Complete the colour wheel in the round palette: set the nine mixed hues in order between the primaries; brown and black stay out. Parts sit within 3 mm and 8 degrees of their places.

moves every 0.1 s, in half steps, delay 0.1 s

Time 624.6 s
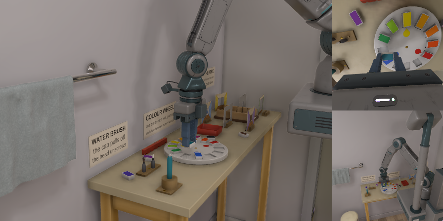C515 R516591496500600500552500585030e556455509

R493512492
hold
hold
hold
R499510502
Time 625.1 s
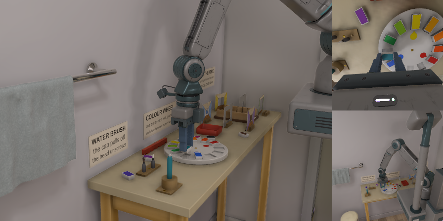C515 R515593495500600500549500587030e554457508

R499520502
R497522501
R497516501
R500510500
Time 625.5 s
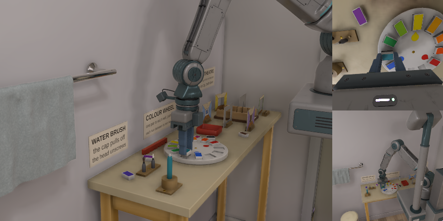C515 R514597495500600500549500587030e552460508

R500506500499498502510
R500502500500498500507
R501500503500500500500
hold
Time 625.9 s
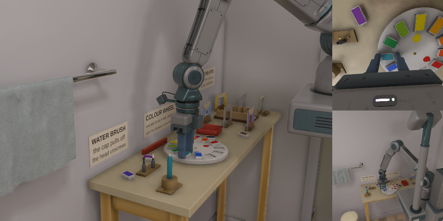C515 R514598495500600500549500587037e552460507

R500498500
R500486500
R498474499500498500500
R494468494500490500500
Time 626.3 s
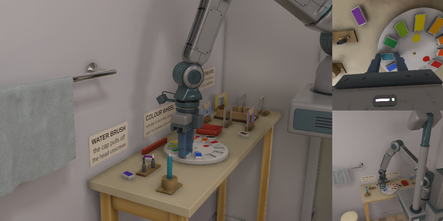C515 R514597495500600500549500587037e553460508

R484470487500480500500
R471468477500470500500
R461468471500466500506
R456472464500464500500
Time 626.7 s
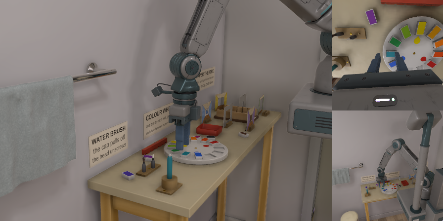C515 R511590492500600500537500593037e555457509

R452476462500464500500
R451480461500464500500
R451482461500462500500
R449486460500462500500
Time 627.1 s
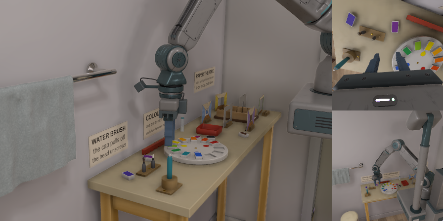C515 R500584484500600500508500600043e552460509

R447490459502464501500
R449496460502464501500
R450500458500464500500
R451506461500464500500
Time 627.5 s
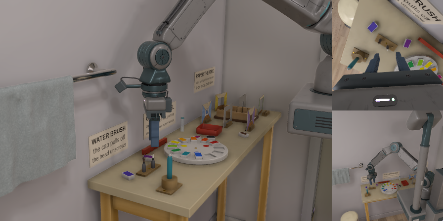C515 R490582476500600500484500599043e549466507

R451514461500464500500
R454526463500464500500
R460536469500464500500
R474542481499464502500
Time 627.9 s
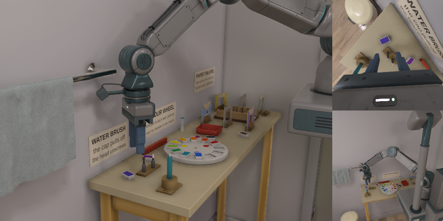C515 R480585468500600500458500591043e543478504

R498502499500500500500
hold
hold
hold
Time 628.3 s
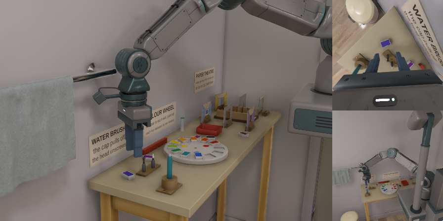C515 R479586468501600500455500589043e542480504

hold
R499500493495496509500
R501500489489490519500
R498502492485484526500
R490506492484480525500
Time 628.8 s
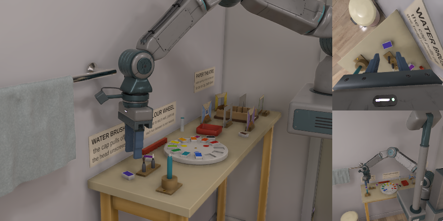C515 R479587466492600495451500587043e544475506

R484518491485476519500
R484522496490472513500
R489522499494478506500
R495516497498486503500
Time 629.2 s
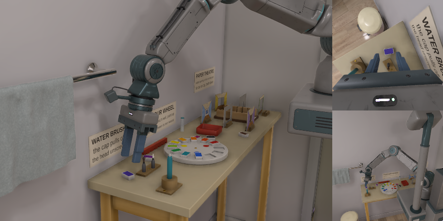C515 R476590465481597484436500577043e543477511

R498510499499492502500
hold
R500500500
R502500497
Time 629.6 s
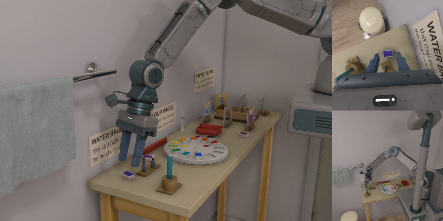C515 R475592465481597482432500573043e542479512

R502502497
R501516498
R503532499
R503538499
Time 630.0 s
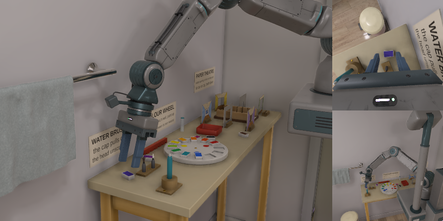C515 R475593464481597482432500573043e542479512

R500530500
R499518502
R500508500
hold
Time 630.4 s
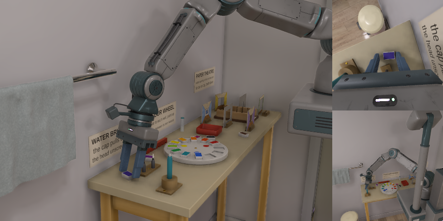C515 R476600464481597482432500573043e540484511

hold
R500500500501500498484
hold
hold
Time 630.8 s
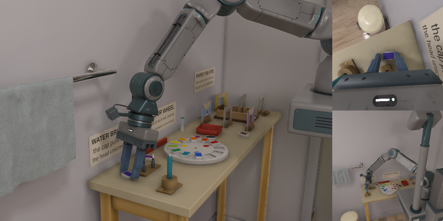C515 R476600464481597483432500573030e540484510

hold
R502496501
R502486501
R499472502
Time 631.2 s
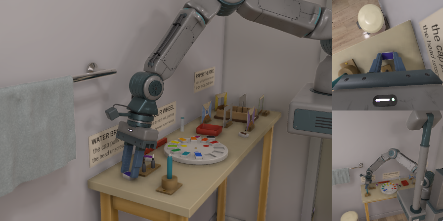C515 R476599464482597483432500573030e541483510

R499456502500502500500
R503442502500504500500
R517430510500506500500
R537428520500508500500
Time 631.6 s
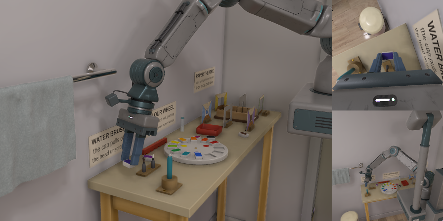C515 R477587465481597483434500575030e544474512

R561446534500508500500
R580468542500506500500
R589484550500506500500
R591492551500506500500
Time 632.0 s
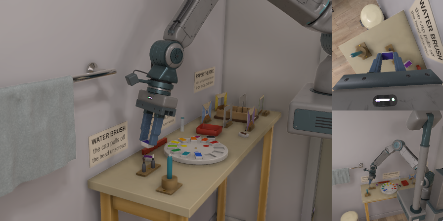C515 R490580472480597484437500578030e551461514

R592498549500506500500
R590504548499508497500
R590510548499508497500
R590516548501506498500
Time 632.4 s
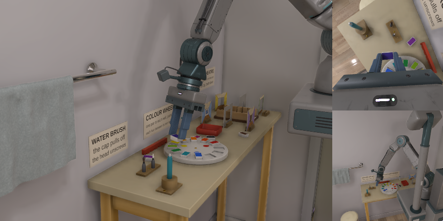C515 R512580483479597485443500582030e562447515

R588522547500506500500
R585530545500506500500
R568538538500506500500
R549542527501506498500
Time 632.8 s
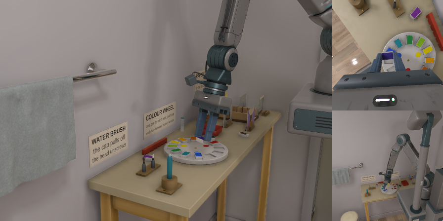C515 R529586492478596486446500584030e565445508

R528538516501506498500
R514528508500506500500
R505516503
hold
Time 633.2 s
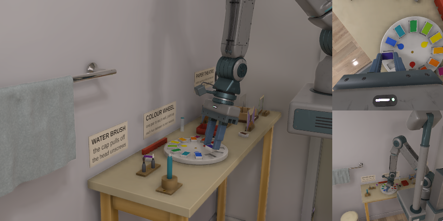C515 R533592494478597487449500586030e562449503

hold
hold
R500510500500498500500
R499520502
R499522502
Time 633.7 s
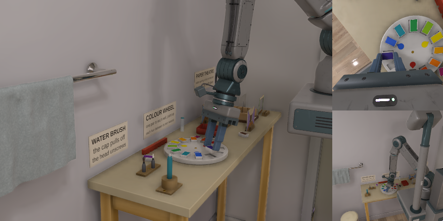C515 R533593495478597487449500586030e561449503

R500518500
R502512501
R500506500500500500510
R500506500503500499507
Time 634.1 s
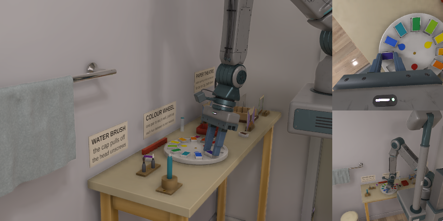C515 R533596495478597486449500586030e559453502

hold
hold
R500496500
R500486500
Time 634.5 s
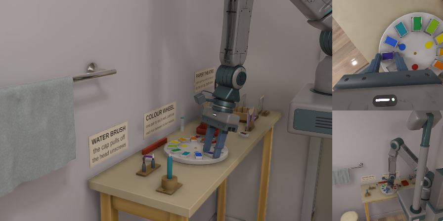C515 R533597495478597488449499586037e559453501

R498476499500498500500
R486470501501490498500
R470472500503480495500
R445478499505472491500
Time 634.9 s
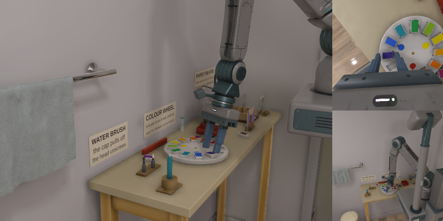C515 R532593494479597487446499584037e561450504

R428484499508466490506
R417490502508466493500
R416494499508466493500e467552587
R417500497508466493500e466562570
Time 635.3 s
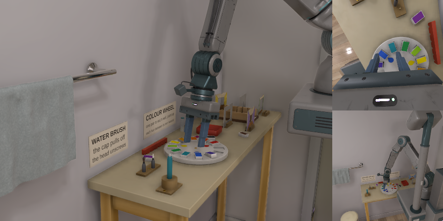C515 R518589494488599488428499570043e558453524

R417504502508466493500e464564544
R419508498508466493500
R421512497510466494500
R432518499511466497500
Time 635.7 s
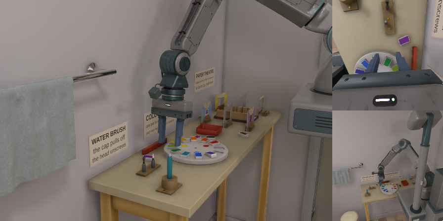C515 R500590494496600492413500549043e550466534

R445518499511466497500
R465518501508470498500
R481518501507476499500
R493510501504488500500
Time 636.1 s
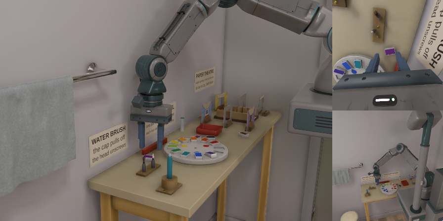C515 R488594495500600499403501525043e544479532

hold
R500500500500500500500
R502500501
R502502501
R502510501
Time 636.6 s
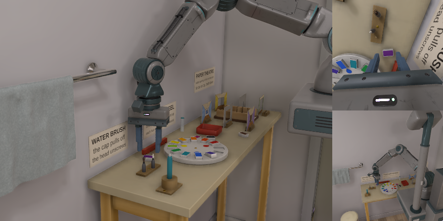C515 R488595495500600500402500522043e543480531

R503522499
R501526498
R501522498
R500512500
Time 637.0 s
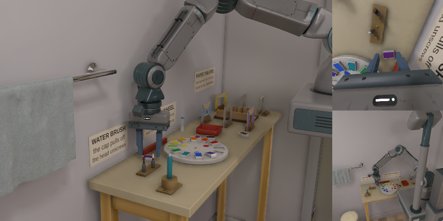C515 R488599494500600500402500522043e542483531

R500504500
hold
R500500500500500500484
hold
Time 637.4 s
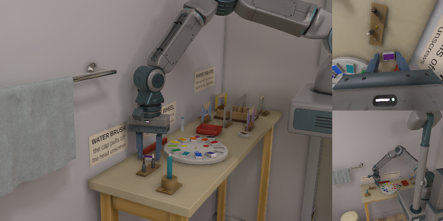C515 R488600494500600500402500522038e542483530

hold
hold
R502498501
R502488501500500500497
R502474501
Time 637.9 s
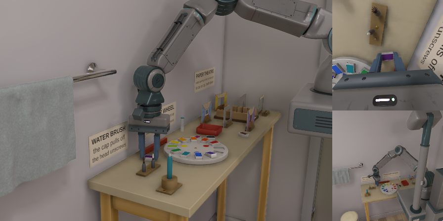C515 R488600494500600500402500522030e542483531

R515464502500504500500
R534460505500508500500
R559464510500510500500
R578470512500512500500
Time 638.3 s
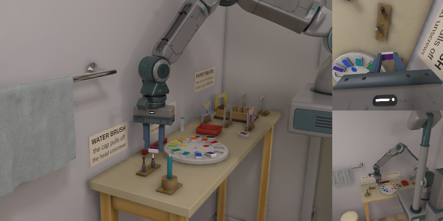C515 R495592495500600500404500526030e546473532

R591478514500512500500
R595484514500512500500e538440505
R595490514500512500500
R595496514498512499500
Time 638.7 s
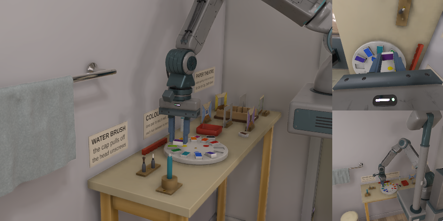C515 R514588498499600500406499535030e554459532

R595502514499512497500
R592506515501512498500
R580510512500512500500
R564514508500512500500
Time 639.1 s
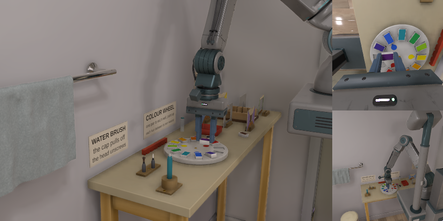C515 R533589501500600500410500543030e560451527

R542518507501510498500
R523518504501508498500
R508512502
R502504501500502500500
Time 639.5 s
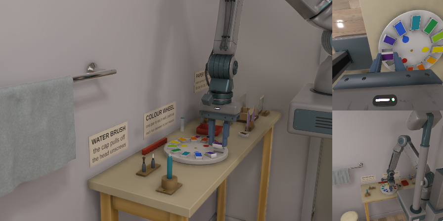C515 R540593501500600500413500549030e559451521

R500500500
hold
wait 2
R499510497
R500522496
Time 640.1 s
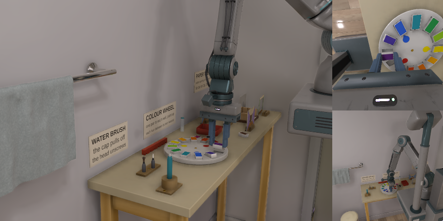C515 R540593501500600500413500549030e559451521

R500524496
R501518498
R500510500499500502500
R500510500499500502510
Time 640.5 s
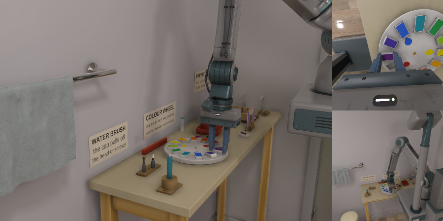C515 R539596501500600500413500549030e557453517

R500510500500500500507
hold
hold
R502496501
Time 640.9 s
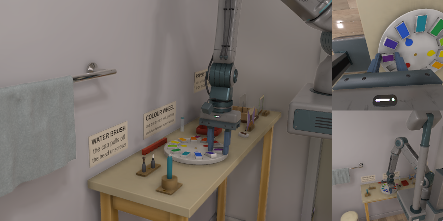C515 R539598501500600500413500549037e556454516

R500486500
R498476503
R494470519500504500500
R489470537498508499500
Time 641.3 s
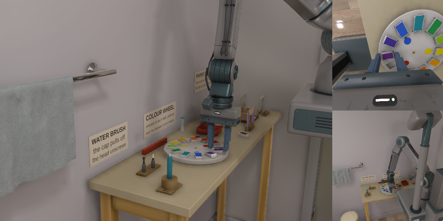C515 R539594502500600500413500549037e559451521

R484476562498510499500
R478482581500510500489
R473490590500512500500
R472498592500512500500
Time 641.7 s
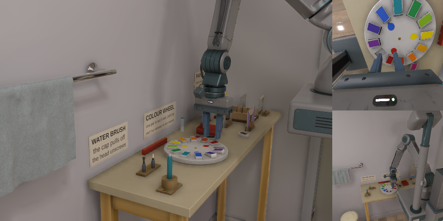C515 R535590515500600500416500555026e562450533

R474506593500512500500
R475510589500512500500
R478514577500512500500
R482516561502512501500
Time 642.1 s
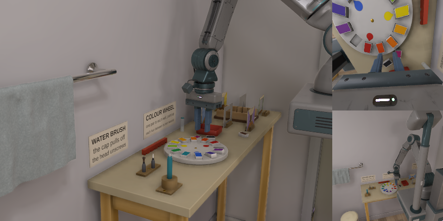C515 R530591536500600499422501563026e566454551

R488518539502510501500
R493518521500508500500
R497512510500504500500
hold
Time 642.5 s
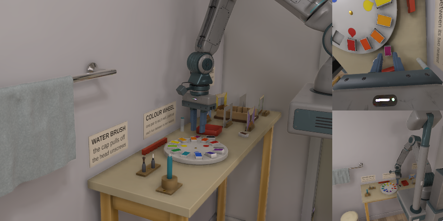C515 R528595542500600500426500567026e565457554

hold
hold
R502512497500502500500
R503522495500504500500
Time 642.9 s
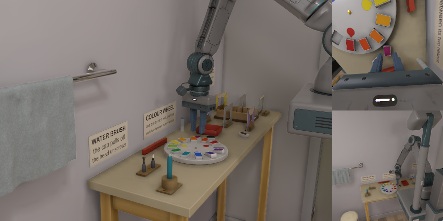C515 R528596541500600500426500568026e564458554

R502526497
R501522498
R500512500
R500504500
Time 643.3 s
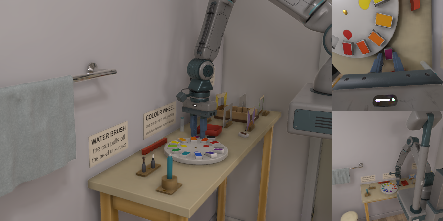C515 R528600541500600500427500569026e561460552

hold
R500500500500500500490
hold
hold
hold
